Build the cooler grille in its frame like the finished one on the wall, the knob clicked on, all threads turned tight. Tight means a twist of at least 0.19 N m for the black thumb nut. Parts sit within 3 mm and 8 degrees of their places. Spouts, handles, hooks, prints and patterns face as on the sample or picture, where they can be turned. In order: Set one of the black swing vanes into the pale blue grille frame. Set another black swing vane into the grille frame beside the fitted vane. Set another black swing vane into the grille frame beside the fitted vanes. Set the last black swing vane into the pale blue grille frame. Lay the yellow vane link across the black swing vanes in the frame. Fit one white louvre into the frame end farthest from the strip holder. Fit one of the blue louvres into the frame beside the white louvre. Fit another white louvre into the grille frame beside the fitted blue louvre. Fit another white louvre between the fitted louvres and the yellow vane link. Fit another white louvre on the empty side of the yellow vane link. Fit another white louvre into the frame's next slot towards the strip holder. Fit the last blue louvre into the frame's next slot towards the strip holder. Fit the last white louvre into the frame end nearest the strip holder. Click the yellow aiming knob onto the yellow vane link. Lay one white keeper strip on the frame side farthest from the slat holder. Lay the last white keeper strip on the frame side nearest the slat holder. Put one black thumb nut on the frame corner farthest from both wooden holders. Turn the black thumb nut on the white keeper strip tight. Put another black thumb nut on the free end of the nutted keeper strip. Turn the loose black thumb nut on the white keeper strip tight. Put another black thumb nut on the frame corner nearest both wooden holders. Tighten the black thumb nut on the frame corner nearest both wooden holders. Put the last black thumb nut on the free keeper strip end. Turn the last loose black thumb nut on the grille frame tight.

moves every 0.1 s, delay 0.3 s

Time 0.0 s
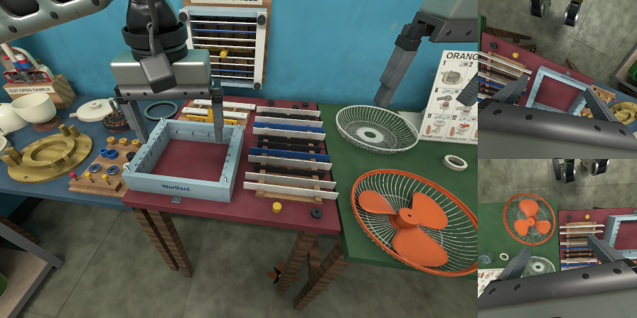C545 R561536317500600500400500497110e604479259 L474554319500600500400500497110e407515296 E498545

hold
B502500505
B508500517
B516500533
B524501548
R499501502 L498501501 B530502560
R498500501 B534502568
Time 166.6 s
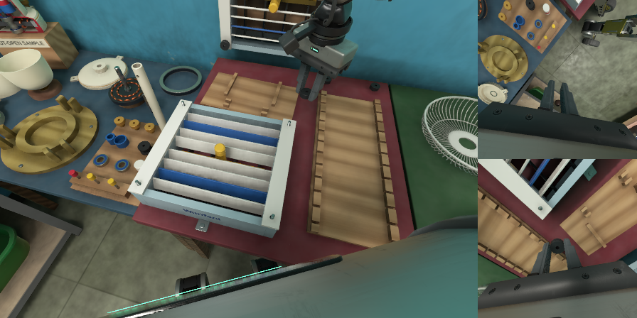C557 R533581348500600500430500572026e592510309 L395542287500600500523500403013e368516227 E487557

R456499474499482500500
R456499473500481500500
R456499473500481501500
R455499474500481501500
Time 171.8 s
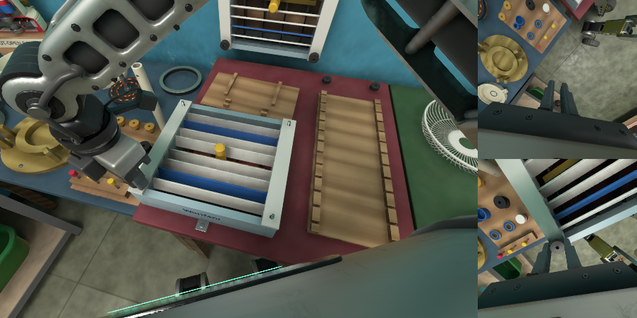C557 R449588297500600500581500442026e512499308 L395542287500600500523500403013e368516227 E487557

hold
hold
hold
R500500500
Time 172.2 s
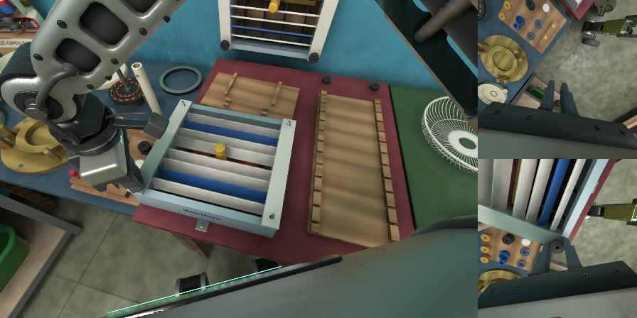C557 R449588297500600500535500406026e510495304 L395542287500600500523500403013e368515227 E487557

hold
hold
hold
R500500500500500500511
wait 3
R500501500500492500500
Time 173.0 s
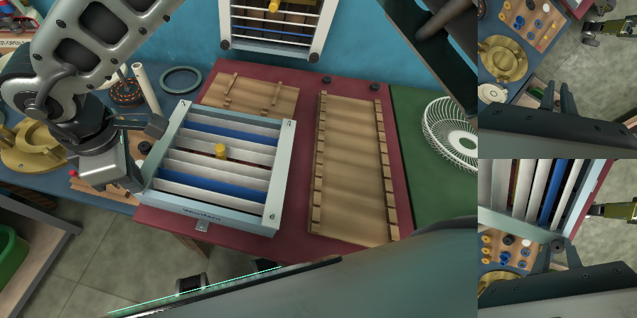C557 R449588297500600500534500406037e510494304 L395542287500600500523500403013e368515227 E487557

R500502500500471500500
R500502500500453500500
R500501500500445500500
R501500500500444500500
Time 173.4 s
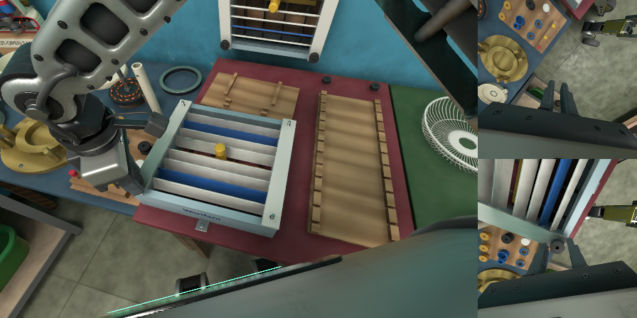C557 R449588297500600500543500410037e510495304 L395542287500600500523500403013e368515227 E487557

R500500500500443500500
R500500500500443500500
R500500501500444500500
R500500500500444500500
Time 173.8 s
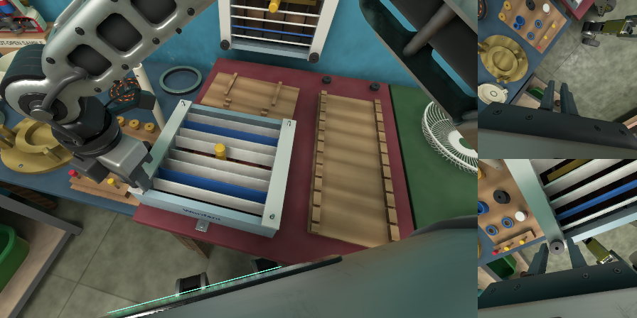C557 R449588297500600500594500467037e512500308 L395542287500600500523500403013e368515227 E487557

R500501500500444500500
R500500500500444500500
R500500500500444500500
R500500500500443500500
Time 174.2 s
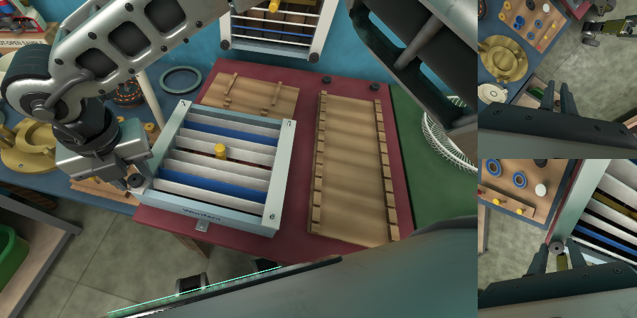C557 R449588297500600500588500547037e514505311 L395542287500600500523500403013e368515227 E487557

R500501500500443500500
R500500500500444500500
R500500500500444500500
R500500500500444500500
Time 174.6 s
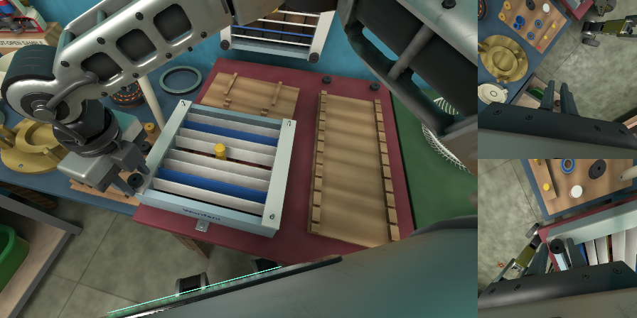C557 R449588297500600500525500597037e515509313 L395542287500600500523500403013e368515227 E487557

R500500500500444500500
R500500500500444500500e501503501
R500500500500443500500
R500500500500443500500
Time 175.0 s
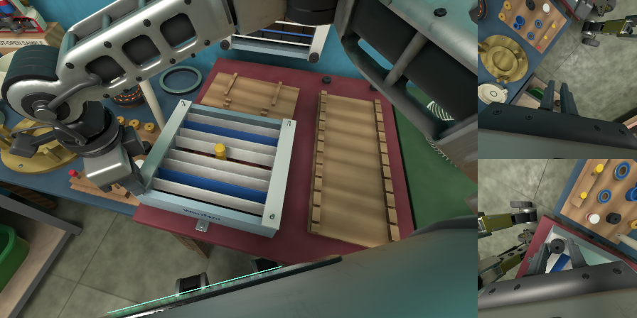C557 R449588297500600500447500585037e516513314 L395542287500600500523500403013e368515227 E487557

R500500500500444500500
R500500500500444499500
R499500500500444499500
R499500500500443500500
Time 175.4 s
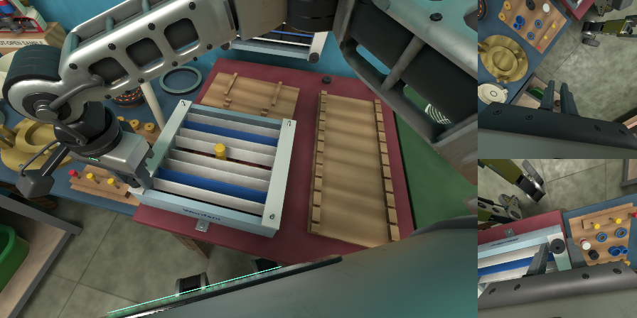C557 R449588297500600500402500518037e517515315 L395542287500600500523500403013e368515227 E487557

R500501500500443500500
R501500500500444500500
R500500500500444500500
R500500500500452500463
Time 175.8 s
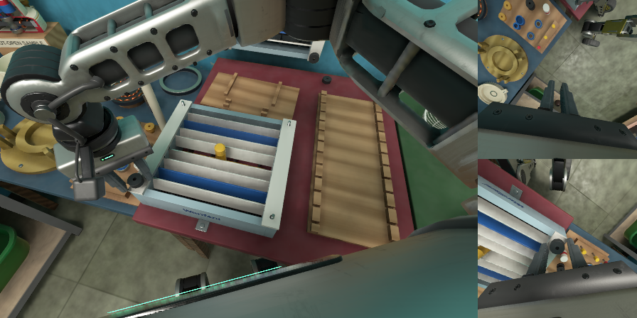C557 R449588297500600500420500440037e517517315 L395542287500600500523500403013e368515227 E487557

R500500500500473499500
hold
hold
hold
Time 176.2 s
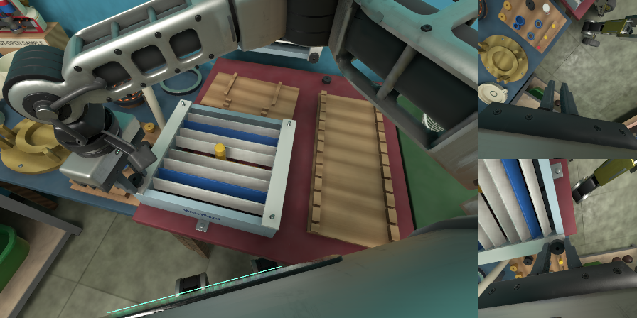C557 R449588297500600500480500402026e517519316 L395542287500600500523500403013e368515227 E487557

hold
R500500500500523500500
R500500500500545500500e499494499
R500500501501554500500
R500500501501555500500
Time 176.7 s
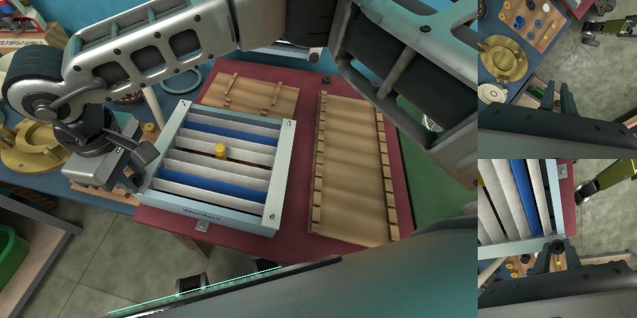C557 R449588297500600500482500402026e517519316 L395542287500600500523500403013e368515227 E487557

R500500501500556500500
R500500501500555500500
R500500501500555500500
R500500501500556500500
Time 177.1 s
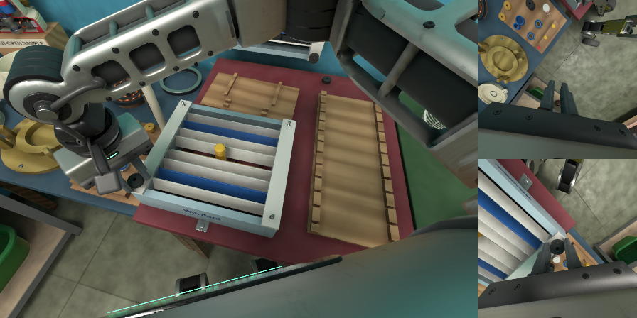C557 R449589297500600500422500437026e517517315 L395542287500600500523500403013e368516227 E487557

R500500501500556500500
R501500501500555500500e498492498
R501500501500555499500
R501500501500555499500
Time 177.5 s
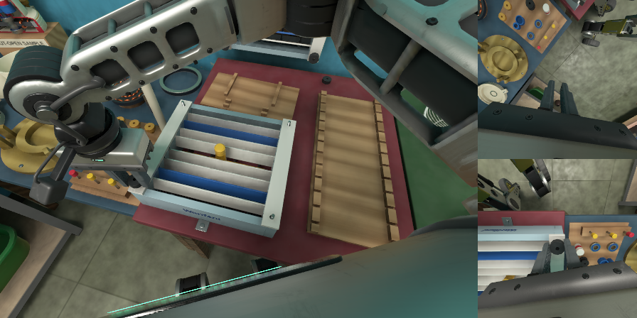C557 R449589297500600500401500513026e517516315 L395542287500600500523500403013e368516227 E487557

R501500501500555500500
R501500501500556500500
R501500501500556500500
R501500501500555500500
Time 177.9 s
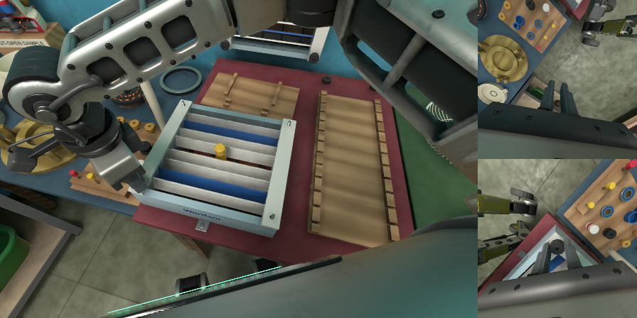C557 R449589297500600500441500581026e516513314 L395542287500600500523500403013e368516227 E487557

R501500501500555500500e499490497
R501500500500555500500
R501500500500556500500
R501500500500556500500
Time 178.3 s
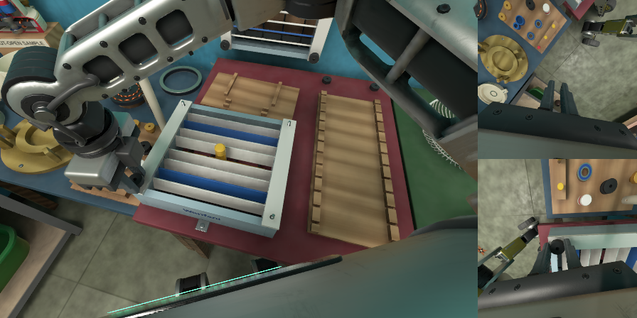C557 R449589297500600501517499599026e515511313 L395542287500600500523500403013e368516227 E487557

R501500500500555501500
R501500500500555501500
R501500500500555500500
R501500500501555500500e497486493
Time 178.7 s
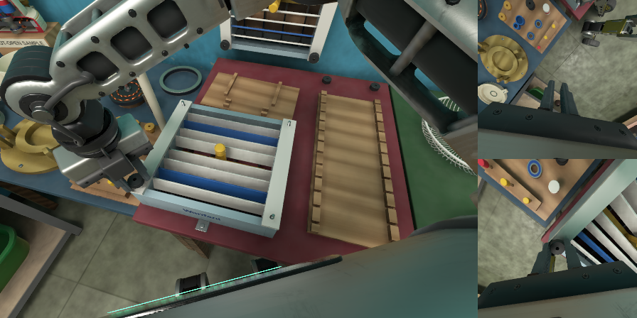C557 R449589297501600500583499555026e514507312 L395542287500600500523500403013e368516227 E487557

R501500500501555500500
R501500500501556500500
R500500500501556500500
R500500500501552500511
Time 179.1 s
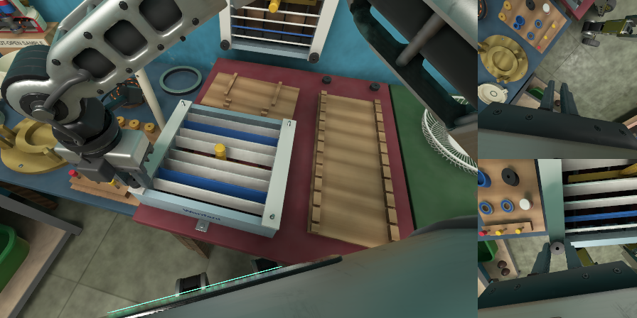C557 R449589297500600500598500479026e513503310 L395542287500600500523500403013e368515227 E487557

R500500500501533500500
hold
hold
R500500500500500500500
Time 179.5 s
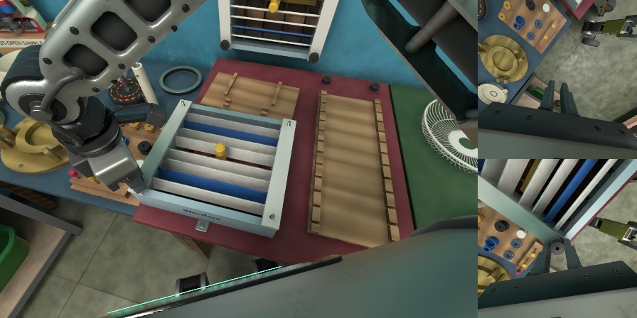C557 R449589297500600500553500415028e511498306 L395542287500600500523500403013e368515227 E487557

hold
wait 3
R500500500500477500500
R500500500500454500500
R500501500500444500500
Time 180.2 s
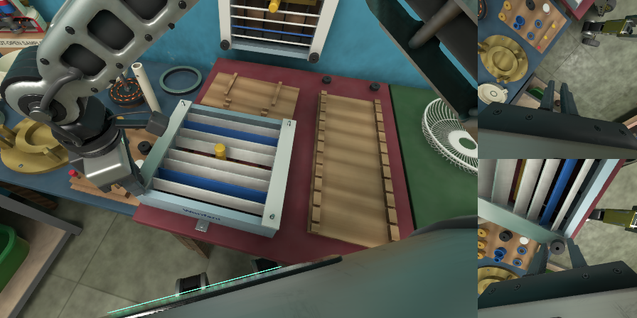C557 R449589297500600500543500410037e510497306 L395542287500600500523500403013e368515227 E487557

R500500500500444500500
R500500500500444500500
R500500500500444500500
R501500500500444500500
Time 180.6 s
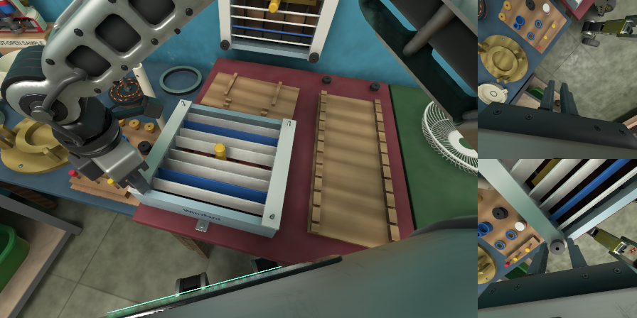C557 R449589297500600500583500444037e512500308 L395542287500600500523500403013e368515227 E487557

R501500500500444500500
R500500500500443500500
R500501500500443500500
R499500500500444500500
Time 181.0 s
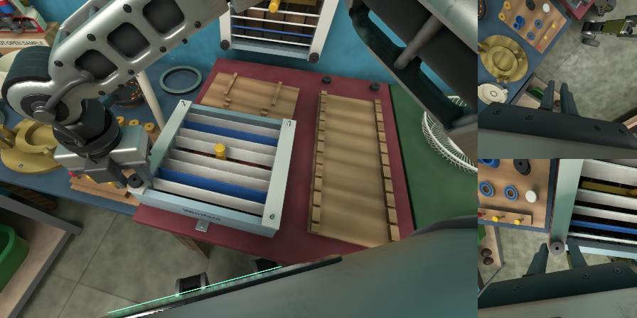C557 R449589297500600500598500522037e514505311 L395542287500600500523500403013e368515227 E487557

R500500500500444500500
R500500500500444500500
R500500501500444500500
R500500500500443500500
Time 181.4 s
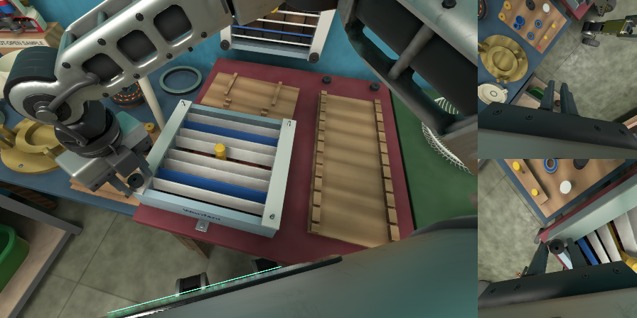C557 R449589297500600500550500587037e515509313 L395542287500600500523500403013e368515227 E487557

R500500500500443500500e501503501
R500500500500444500500
R500500500500444500500
R500500500500444500500
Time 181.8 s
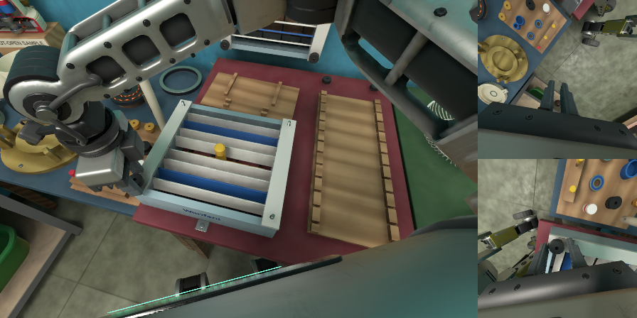C557 R449589297500600500470500595037e516513314 L395542287500600500523500403013e368515227 E487557

R500500500500443500500
R500500500500443499500
R500500500500444499500
R499500500500444500500
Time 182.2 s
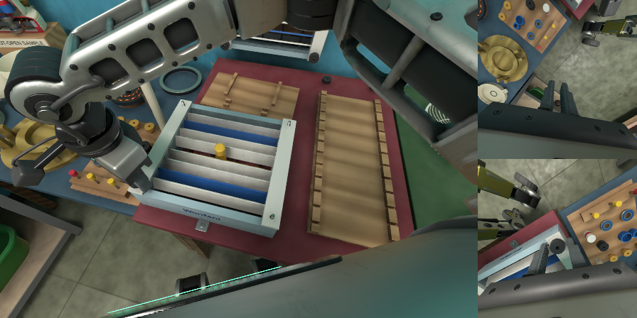C557 R449589297500600500410500543037e517515315 L395542287500600500523500403013e368515227 E487557

R499500500500444500500
R500500500500444500500
R500500500500444500500
R500500500500443500500
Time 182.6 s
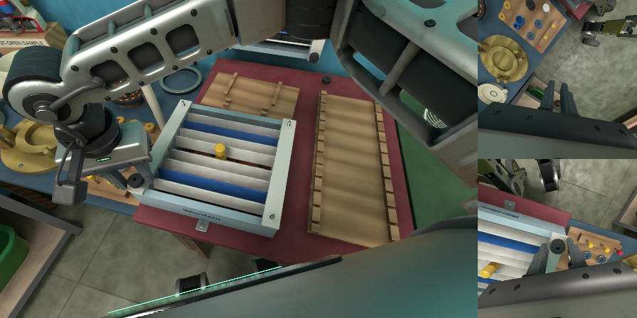C557 R449589297500600500407500463037e517517315 L395542287500600500523500403013e368515227 E487557

R500500499500447499463
R500500500500467500500
R500500500500487500500
hold
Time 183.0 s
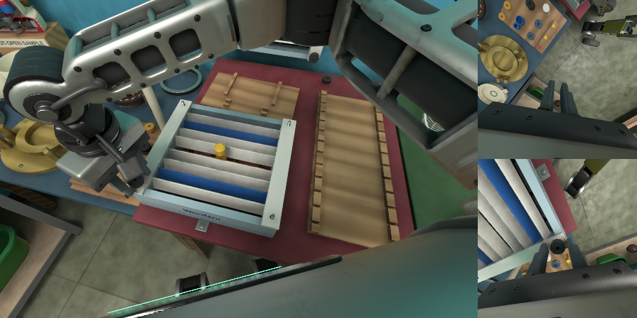C557 R449589297500600500464500407037e517519316 L395542287500600500523500403013e368515227 E487557

hold
R500501500500523500500
R500501500500546500500e499494499
R500501500500556500500
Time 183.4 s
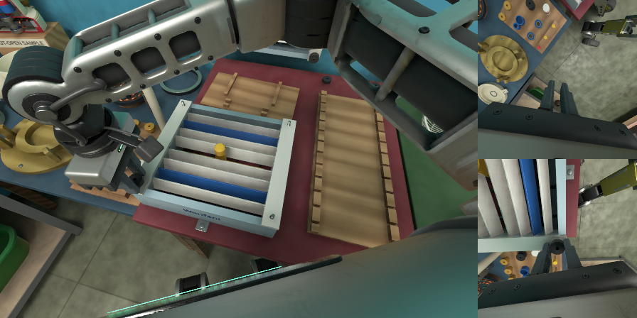C557 R449589297500600500493500400026e517520316 L395542287500600500523500403013e368515227 E487557

R500501501500556500500
R500501501500556500500
R500501501500557500500
R500501501500557500500
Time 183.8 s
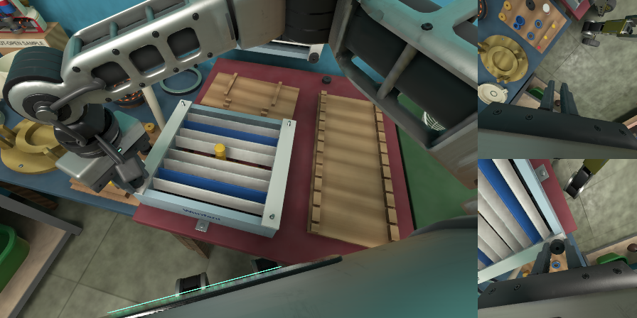C557 R449589297500600500444500417026e517518315 L395542287500600500523500403013e368515227 E487557

R500501501500556500500
R500501501500556500500
R500501501500556500500
R501501501500557500500e498492498
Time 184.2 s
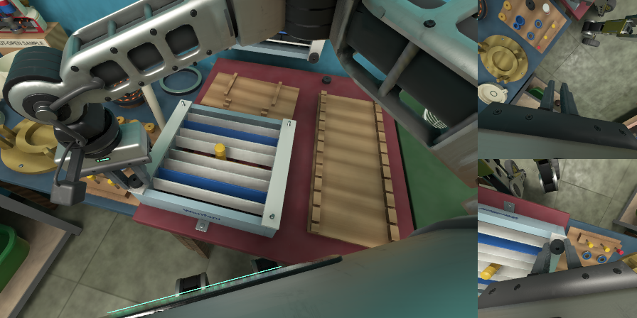C557 R449589297500600500401500485026e517517315 L395542287500600500523500403013e368516227 E487557

R501501501500557500500
R501501501500556500500
R501501501500556500500
R501501501500556500500
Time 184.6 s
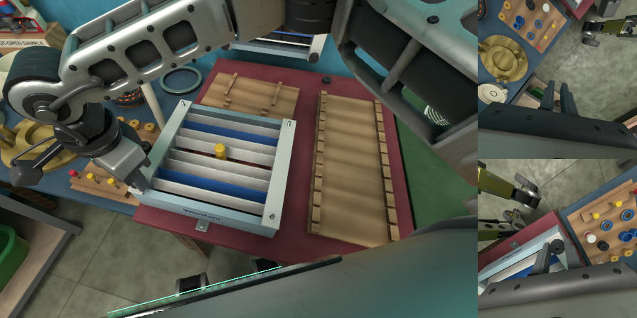C557 R449589297500600500421500562026e516514315 L395542287500600500523500403013e368516227 E487557

R501501501500556500500
R501501501500557500500
R501501501500557500500
R501501501500556500500
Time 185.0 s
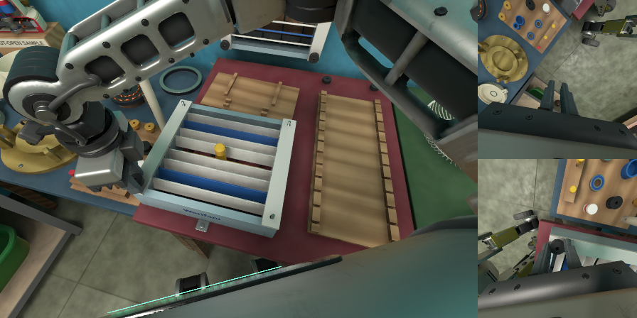C557 R449589297500600500491500600026e516512314 L395542287500600500523500403013e368515227 E487557

R501501500500556500500e498489496
R501501500500556500500
R501501500500556500500
R501501500500556500500
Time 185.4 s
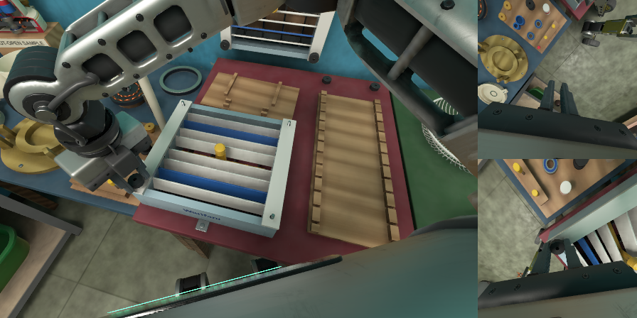C557 R449589297500600500567500574026e515509313 L395542287500600500523500403013e368515227 E487557

R501501500500557500500
R501501500500557500500
R501501500500556500500
R501501500500556500500
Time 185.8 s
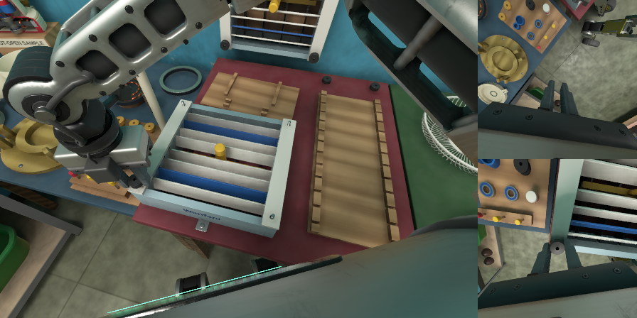C557 R449589297500600500600500502026e514504311 L395542287500600500523500403013e368515227 E487557

R500501500500552500500
R500501500500534500500
hold
hold
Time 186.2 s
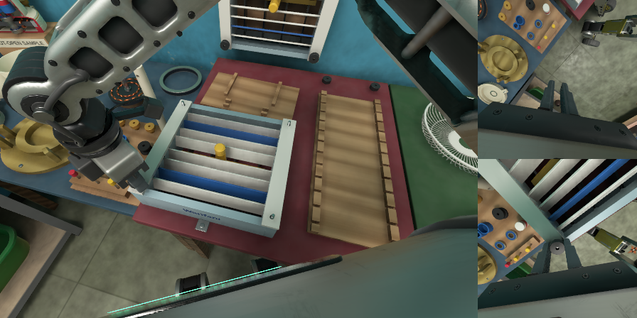C557 R449589297500600500569500428026e512500308 L395542287500600500523500403013e368515227 E487557

hold
R500501500500500500511
hold
hold
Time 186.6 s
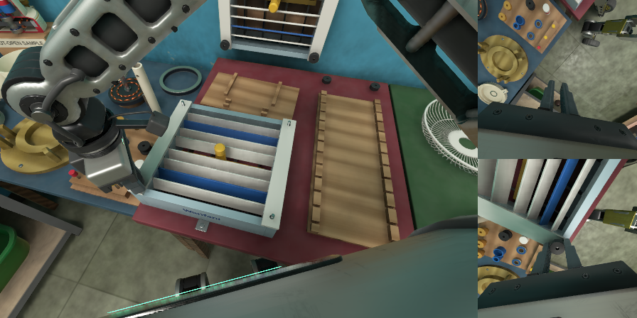C557 R449589297500600500545500411026e511498307 L395542287500600500523500403013e368515227 E487557

hold
R500500500500487500500
R500500500500465500500
R500500500500450500500
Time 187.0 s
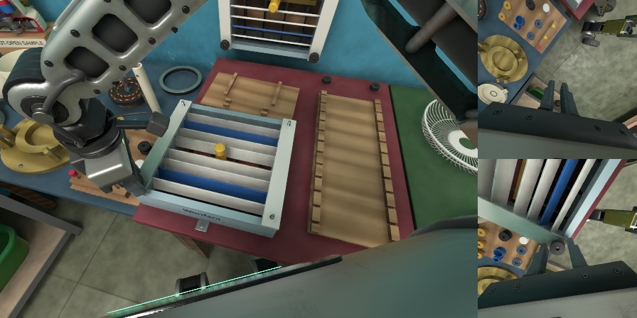C557 R449589297500600500544500410037e511498307 L395542287500600500523500403013e368515227 E487557

R500500500500445500500
R501500500500444500500
R501500500500443500500
R500500500500443500500
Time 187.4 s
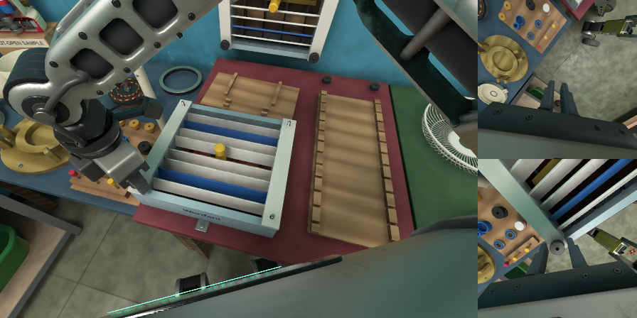C557 R449589297500600500583500445037e512501309 L395542287500600500523500403013e368515227 E487557

R500500500500444500500
R500500500500444500500
R500500500500444500500
R500500500500444500500
